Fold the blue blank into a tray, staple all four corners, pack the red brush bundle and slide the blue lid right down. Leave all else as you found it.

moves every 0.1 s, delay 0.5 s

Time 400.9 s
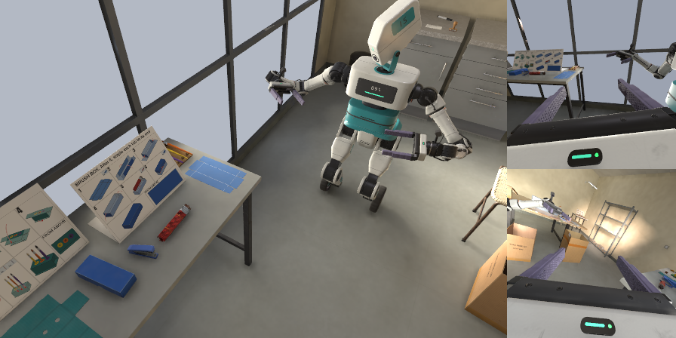C544 R555735624538507408412472462128e582769723 L651735543406507534533489594128e764764565

hold
R500498500 L500498500
R500493500e500493500 L500493500e500493500
R500486500e500486500 L500487500e500486500
R500481500e500481500 L500481500e500481500
R500476500e498479500 L500476500e500478499
R500474500e498477500 L500474500e500477498
R500477500e499478500 L500477500e500479499
R500480500e500480500 L500480500e500480500
R500481500e500481500 L500481500e500480500
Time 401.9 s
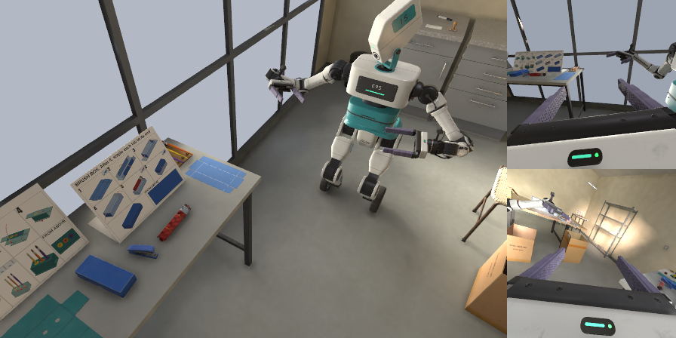C544 R555730624538507408412472462128e582766723 L651731543406507534533490594128e764761565

R500482500e501481500 L500482500e500481501
R500480500e500480500 L500480500e500480500
R500481500e501481500 L500481500e500481501
R500480500e500480500 L500480500e500480500
R500480500e500480500 L500480500e500480500
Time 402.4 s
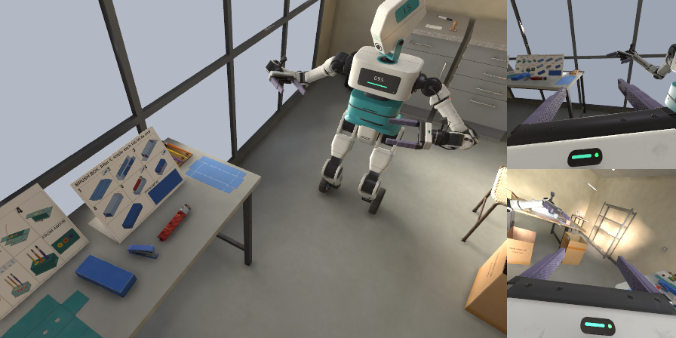C544 R555717624538507408412472462128e581754723 L651718543406507534533489594128e764749564

R500481500e500480500 L500481500e500480500
R500481500e501481500 L500481500e500481501
R500482500e501481500 L500482500e500481501
R500486500e503483500 L500486500e500483503
R500493500e503490500 L500493500e500490502
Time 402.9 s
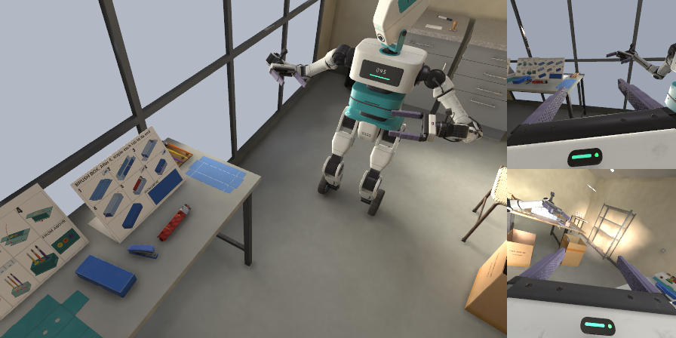C544 R555707624538507408412472462128e581743723 L651707543406507534533489594128e764739564

hold
hold
hold
R500499500
hold
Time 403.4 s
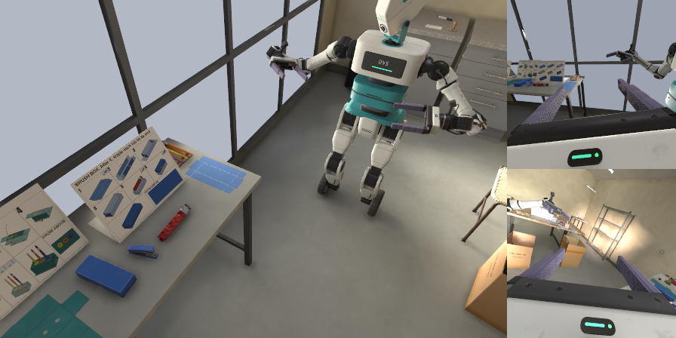C544 R555698624537507408412472462128e582733723 L651698543406507534533489594128e764728565

B502500499
B509500496
B519500493
B528500489
B536499486
B544499482
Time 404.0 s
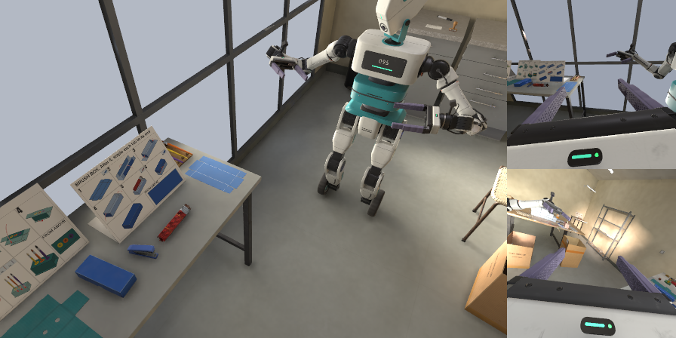C544 R555698624537507408412472462128e582732723 L651698543406507534533489594128e764728565

B551499480
B557499477
B561499475
L499500500 B565499474
B568498473
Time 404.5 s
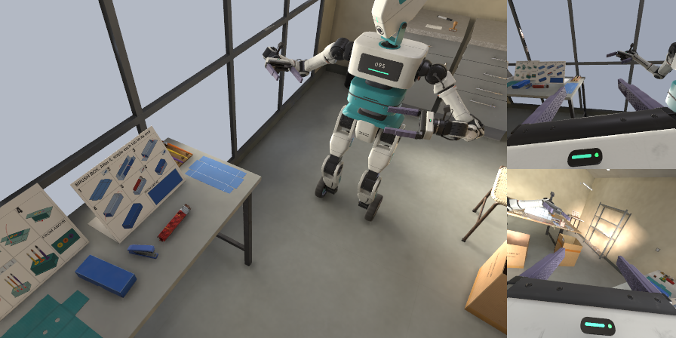C544 R546697617534507406410472466128e578732717 L639698533408507538537490592128e755728553

R500500500 B569498472
B569498472
R500500501 B567498473
B565498474
B562499475
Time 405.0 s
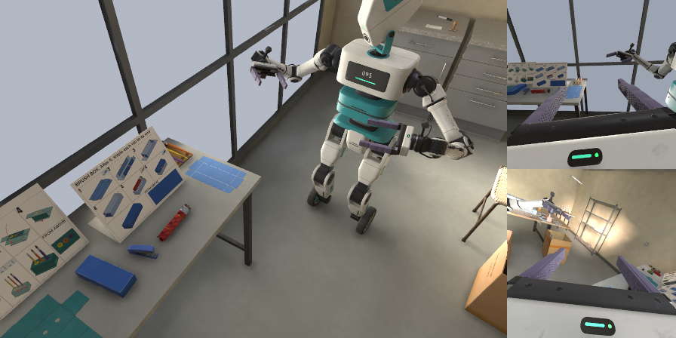C544 R524698603525507403408472474128e565732700 L609698510412507546545490588128e727728521

B557499477
B551499480
B544499483
R501499500 B536500485
B528500488
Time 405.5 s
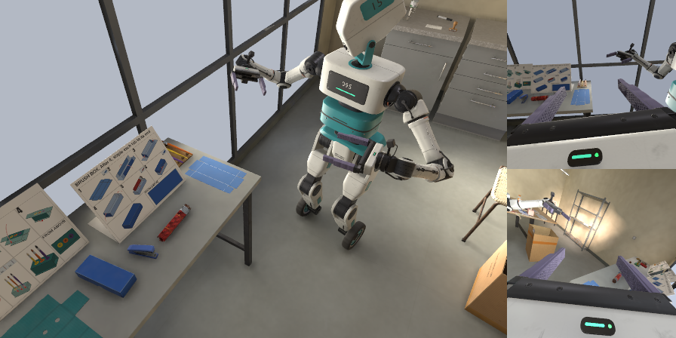C544 R497698590515507401405472484128e548732682 L572698489417507555554489583128e690728487

B519500492
B510500496
hold
hold
R500500500 L501500500
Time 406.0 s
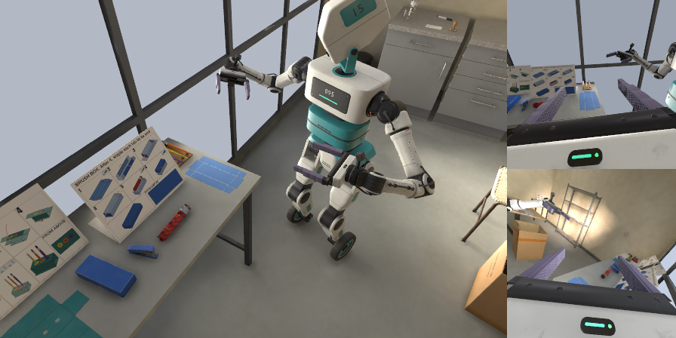C544 R478698582508507401404472490128e534732670 L546698477421507561560489579128e662728465

hold
hold
hold
R493517486505504498500 L496515505499499500500
R486534472510507495500 L491530509
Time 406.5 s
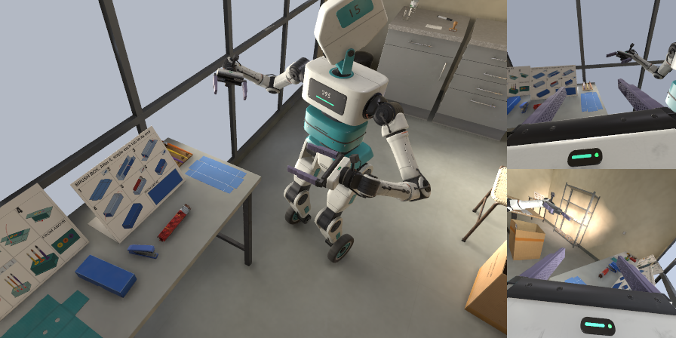C544 R476697582507507401404472491128e532732668 L542698475422507562561490579128e656728461

R484540468512508494500 L489536511499498500500
R483540468512509494500 L489535511498498500500
R484541469512509494500 L490534511498498500500
R484541469513509494500 L490535510498498500500
R484540468514509494500 L490535511498498500500
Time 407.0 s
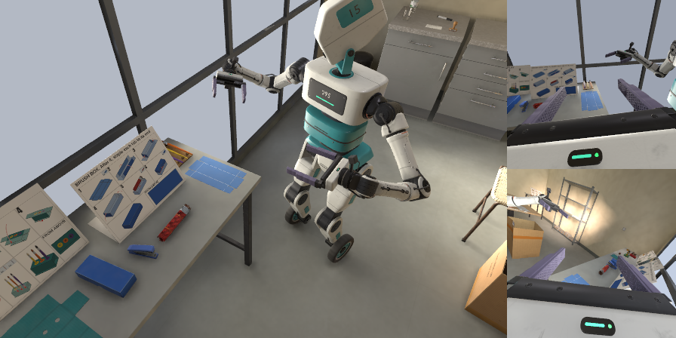C544 R473703577504512401403475493128e532732668 L541703477421508561560490579128e657728462

R484539469514510494500 L490535511498498500500
R485537471514510494500 L490535511498498499500
R486534474514510494460 L490535510498498499500
R487530478514511494460 L490535510498498500500
R488527482514511494460 L490535511498498500500
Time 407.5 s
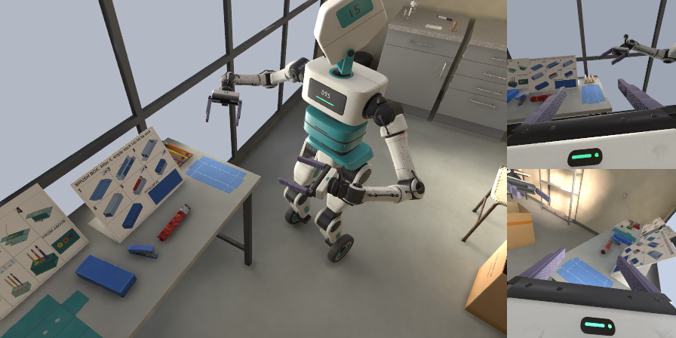C544 R465724560492534406401487504128e526725670 L535722482419509558557493582128e657736469

R490522484514511493460 L490535511498498499500
R492518486514511493460 L490535511498498499500
R493514489514510494460 L490535510498498500500
R495511491514510494460 L490535510498498500500
R496510494514510493460 L489535511
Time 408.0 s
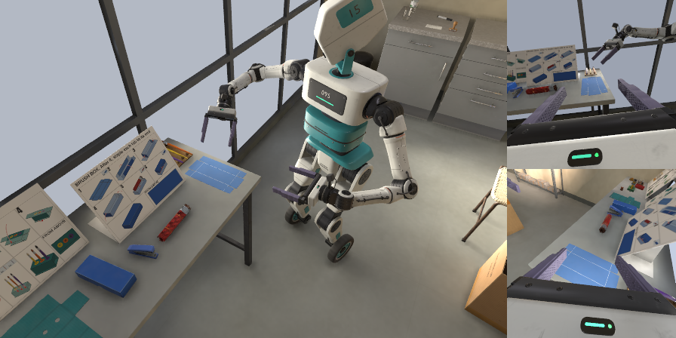C544 R457743546481559421402496520109e508712665 L530741488417511555554496584128e656743477

R497510495514510493500 L489534511498499500500
R498511496514509494500 L487533510
R498514496512508495460 L486533510499499499500
R498528496507505497460 L485533509
R499539496503502499460 L485531509
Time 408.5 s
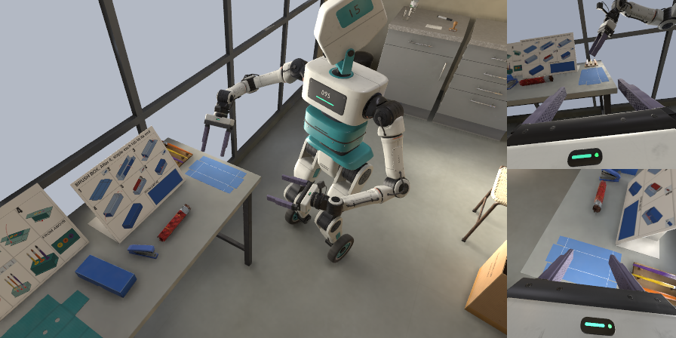C544 R453751539477579444407500538088e498719646 L524760494415513551552499586128e652750486

R500529498501500500474 L490518506
R500510499 L497506502
hold
hold
R500511501
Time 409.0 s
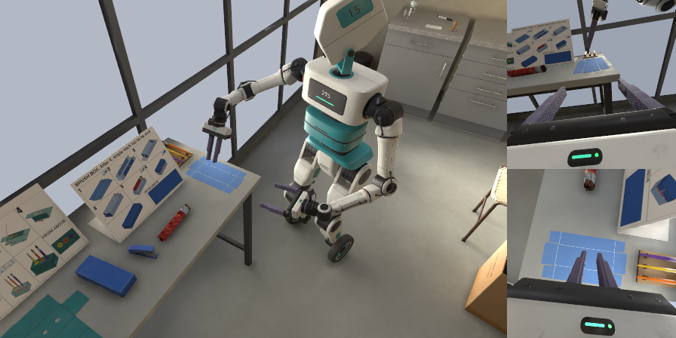C544 R452762537479591464414500550015e493720629 L517778500415514550551500586128e644755494

R500522501
R501525500
R501521500
R501516501
R502512499
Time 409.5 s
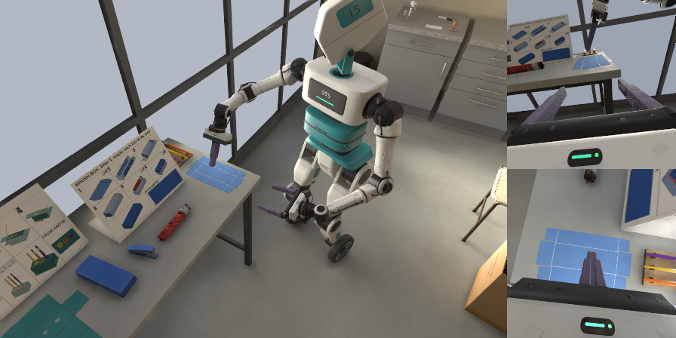C544 R452767536479591464413500550000e494723629 L515781501415514550551500586128e641756495

R510507494501500499500
R520506488503500498500
R526506485504500497500
R528506485504500497500
R528506484504500497500
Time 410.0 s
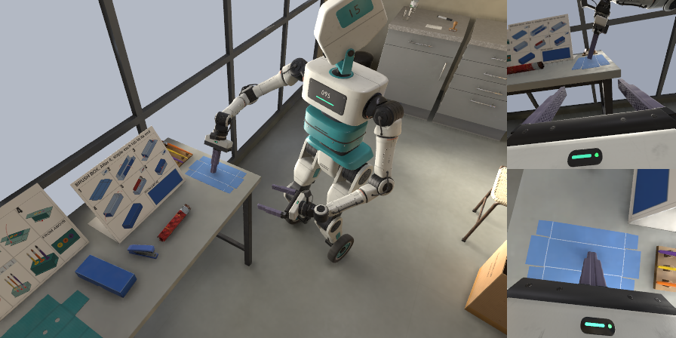C544 R452778537479591464413500550000e497726630 L515781501415514550551500586128e641756495

R528506484504500497500
R527506484504499496500
R526506486504499496500e505508481
R518506491
hold
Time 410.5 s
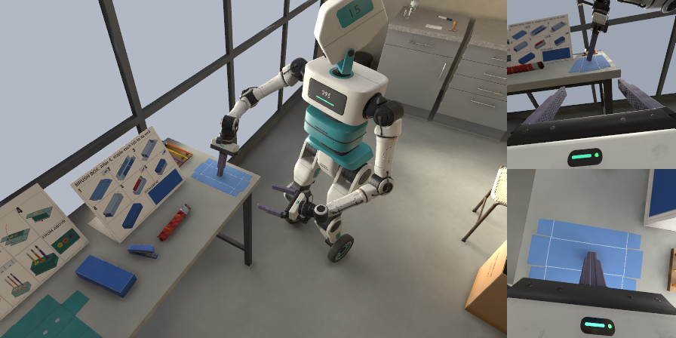C544 R462778531480593468414499551000e497728624 L515781501415514550551500586128e641756495

hold
hold
R510506495502500498500 L497506500
R518506490503500498500 L494512500
R522506488503500497500 L492514500
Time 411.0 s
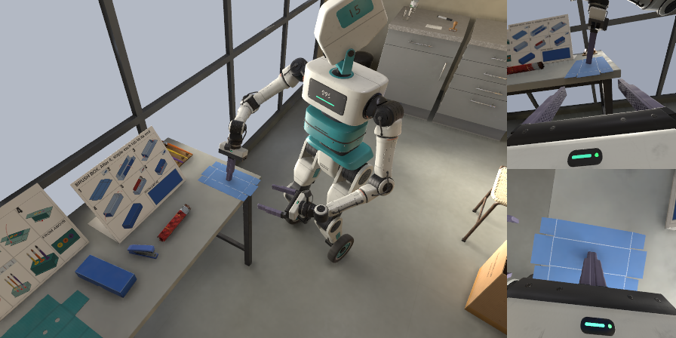C544 R472779524483595473414499550000e498730615 L515781501415514550551500586128e641756495

R523506488503500497500 L492513501500501500500
R522506489504500497500 L488510504
R522506489504500497500 L483507508
R522506488503499497500 L479504511
R521506489503499497500 L479502512
R514505493502500498500 L486501507
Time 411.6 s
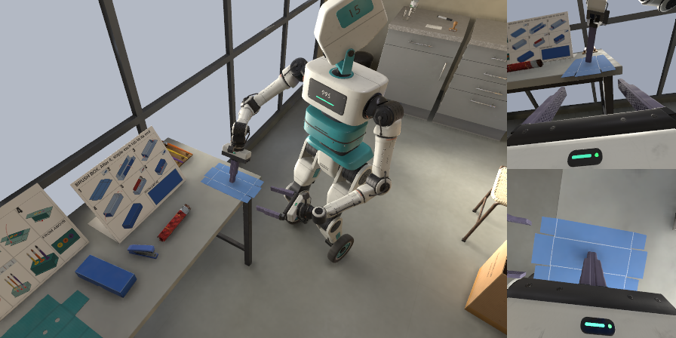C544 R477779521485596476414499550000e498731610 L513785501415514550551500586128e637756496

L495501502
hold
L500500500
L503501498
L519503489
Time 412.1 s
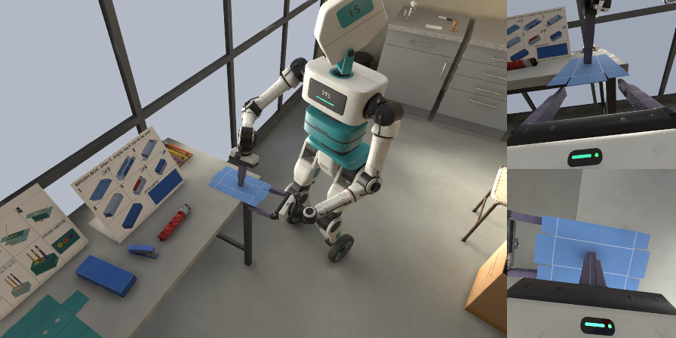C544 R487779515489598481413499550000e500731600 L504788506415514551552500586128e628757498

L536504478
L544504473
L541505474498500500500
R502505500 L526514478490499500500
L509525480480499500500
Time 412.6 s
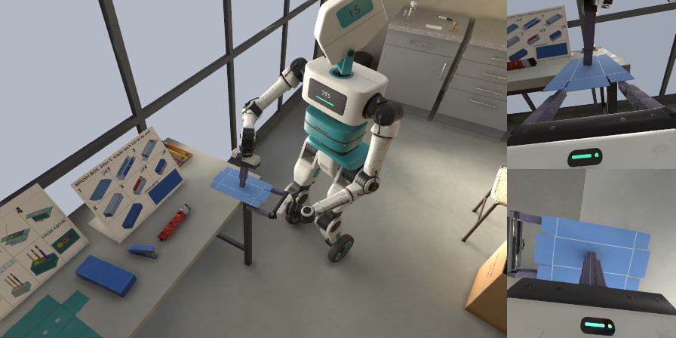C544 R488779514489598482414499550000e501731599 L503789506415514551551500586128e627757499

L500535475468499500500
L499541468459499499500
L501540462454500499500
L503534458453502499500
L504528454452503498500e504495491
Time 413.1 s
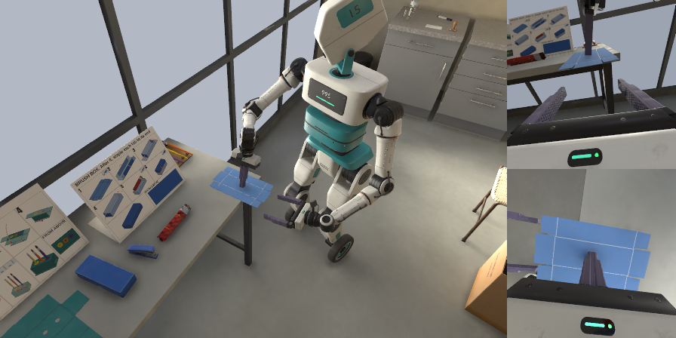C544 R488779514489598482414499550000e501731599 L522792494415518549550506586128e642756495

L505522452451505497500
L505514453451507496500
L505507453452507496500
L504499455452509496500
L504493456451510495500
